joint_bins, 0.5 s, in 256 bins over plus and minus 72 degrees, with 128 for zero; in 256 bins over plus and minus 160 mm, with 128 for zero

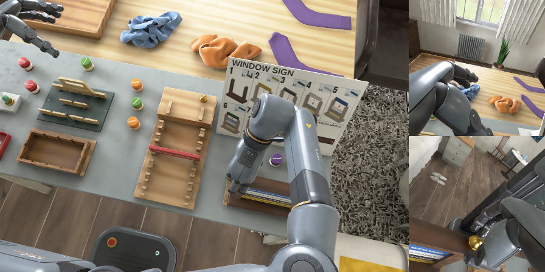R joints 73 93 -94 88 -61 101 23, 398 -407 1079, 0 0 -100, -95 31 0, 34, tips 17 22 124, 26 72 125, 6 72 125, -13 40 66. L joints 47 57 -14 113 -119 75 -95, 576 80 1317, 24 -70 -67, -94 -35 3, 96, tips 17 13 122, 29 -106 123, 6 -107 125, -18 -107 121. Torso joints 777. Base. Camera 197 -344 1858, 35 8 -93, 21 -98 0

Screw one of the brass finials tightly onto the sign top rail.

134 128 133 155 78 135 63 91 128 128 128 128 128 128 128 128 128 128 128 128 128 128 128 128 128 128 128 255 128 128 128 128 128 128 128 128 128 128 128 128 128 128 128 128
